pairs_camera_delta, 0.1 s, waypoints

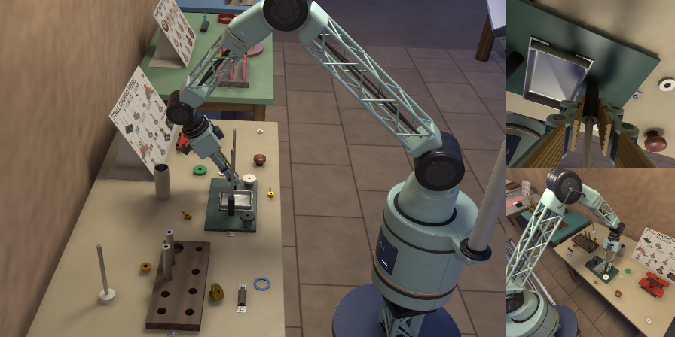R -71 29 1892, 46 65 60, -24 -56 79, 20. Base. Camera 1185, 4 -82 -57

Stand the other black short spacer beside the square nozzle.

position x=-1 y=+6 z=+4 rotation rx=-0.1 ry=-0.6 rz=+0.4 grip=-20 | base forward=+0 left=+0 turn_left=+0.0
